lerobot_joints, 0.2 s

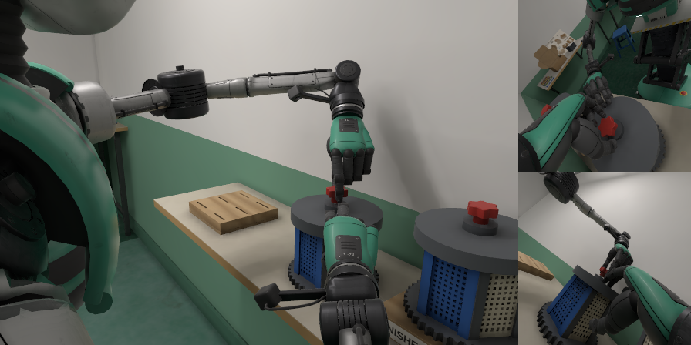R joints 40 48 -55 116 39 2 11, 502 24 119, 48 69 -55, 31 46 84, 70, tips 15 4 125, 24 89 125, 6 90 125, -10 40 66, -21 39 59. L joints 108 28 -92 60 131 -93 -86, 561 108 186, -1 2 -100, 50 87 1, 29, tips 15 -16 124, 15 -77 125, 7 -43 73, -10 -40 64, -22 -40 57. Torso joints 191. Base. Camera 153 -441 413, 39 88 -28, 91 -41 -1
{"right_j1.pos": 40.3, "right_j2.pos": 47.9, "right_j3.pos": -55.1, "right_j4.pos": 116.3, "right_j5.pos": 39.1, "right_j6.pos": 1.6, "right_j7.pos": 11.0, "right_grip.pos": 73, "right_thumb_x.pos": 15.1, "right_thumb_y.pos": 4.3, "right_thumb_z.pos": 124.6, "right_index_x.pos": 23.7, "right_index_y.pos": 89.3, "right_index_z.pos": 125.4, "right_middle_x.pos": 6.3, "right_middle_y.pos": 89.5, "right_middle_z.pos": 125.3, "right_ring_x.pos": -9.7, "right_ring_y.pos": 39.9, "right_ring_z.pos": 66.3, "right_little_x.pos": -21.1, "right_little_y.pos": 38.8, "right_little_z.pos": 59.4, "left_j1.pos": 108.0, "left_j2.pos": 28.3, "left_j3.pos": -92.3, "left_j4.pos": 59.6, "left_j5.pos": 131.3, "left_j6.pos": -93.1, "left_j7.pos": -85.8, "left_grip.pos": 30, "left_thumb_x.pos": 14.9, "left_thumb_y.pos": -16.4, "left_thumb_z.pos": 124.3, "left_index_x.pos": 14.9, "left_index_y.pos": -77.3, "left_index_z.pos": 125.2, "left_middle_x.pos": 6.6, "left_middle_y.pos": -43.0, "left_middle_z.pos": 73.4, "left_ring_x.pos": -9.8, "left_ring_y.pos": -40.4, "left_ring_z.pos": 64.0, "left_little_x.pos": -22.0, "left_little_y.pos": -40.0, "left_little_z.pos": 57.2, "t1.pos": 191.4, "forward.pos": 0.0, "left.pos": 0.0, "turn_left.pos": 0.0}

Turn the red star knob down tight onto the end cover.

{"right_j1.pos": 40.7, "right_j2.pos": 48.0, "right_j3.pos": -55.9, "right_j4.pos": 115.7, "right_j5.pos": 39.2, "right_j6.pos": 0.9, "right_j7.pos": 11.0, "right_grip.pos": 58, "right_thumb_x.pos": 15.1, "right_thumb_y.pos": 4.3, "right_thumb_z.pos": 124.6, "right_index_x.pos": 22.8, "right_index_y.pos": 75.5, "right_index_z.pos": 124.8, "right_middle_x.pos": 6.2, "right_middle_y.pos": 81.0, "right_middle_z.pos": 124.9, "right_ring_x.pos": -9.7, "right_ring_y.pos": 39.9, "right_ring_z.pos": 66.5, "right_little_x.pos": -20.8, "right_little_y.pos": 38.8, "right_little_z.pos": 59.4, "left_j1.pos": 111.2, "left_j2.pos": 40.3, "left_j3.pos": -96.0, "left_j4.pos": 78.5, "left_j5.pos": 127.5, "left_j6.pos": -71.0, "left_j7.pos": -55.6, "left_grip.pos": 31, "left_thumb_x.pos": 14.9, "left_thumb_y.pos": -16.0, "left_thumb_z.pos": 124.3, "left_index_x.pos": 14.9, "left_index_y.pos": -77.3, "left_index_z.pos": 125.2, "left_middle_x.pos": 6.6, "left_middle_y.pos": -43.0, "left_middle_z.pos": 73.2, "left_ring_x.pos": -9.8, "left_ring_y.pos": -40.4, "left_ring_z.pos": 64.9, "left_little_x.pos": -21.6, "left_little_y.pos": -40.0, "left_little_z.pos": 58.0, "t1.pos": 190.7, "forward.pos": 0.0, "left.pos": 0.0, "turn_left.pos": 0.0}
